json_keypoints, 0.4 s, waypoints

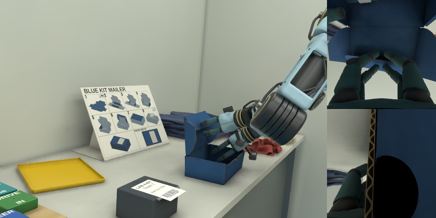R 455 -107 34, 74 1 -67, -1 100 0, 3, tips 19 -10 130, 19 9 131, -19 10 130, -19 -10 130. L 462 28 164, 89 -24 -38, 22 97 -10, 8, tips 18 13 132, 19 -12 131, -19 -12 131, -19 10 131. Base. Camera 55 1121 392, 47 -87 -15, -87 -48 6
{"right": {"points": [365.4, -107.4, 113.9, 454.9, -117.9, 33.7, 454.7, -95.1, 33.8], "thumb": [18.7, -9.8, 130.3], "index": [18.6, 9.3, 130.9], "middle": [-18.6, 9.7, 130.5], "ring": [-18.6, -9.7, 130.3]}, "left": {"points": [355.1, 57.2, 209.3, 465.3, 41.6, 162.2, 459.0, 14.1, 165.1], "thumb": [18.1, 12.6, 131.5], "index": [18.6, -12.1, 131.2], "middle": [-18.6, -12.4, 131.0], "ring": [-18.6, 10.2, 130.8]}, "base": [0.0, 0.0, 0.000]}

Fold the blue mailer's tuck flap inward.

{"right": {"points": [363.5, -108.1, 106.6, 455.3, -117.7, 29.3, 455.2, -97.7, 29.2], "thumb": [18.9, 8.2, 120.5], "index": [18.6, -16.9, 115.1], "middle": [-18.6, -16.1, 115.0], "ring": [-18.6, 14.3, 116.8]}, "left": {"points": [358.4, 57.1, 209.1, 468.5, 42.9, 160.9, 461.6, 12.5, 164.1], "thumb": [18.1, 15.0, 131.5], "index": [18.6, -15.1, 131.2], "middle": [-18.6, -15.1, 131.1], "ring": [-18.6, 17.3, 131.7]}, "base": [0.0, 0.8, -0.001]}
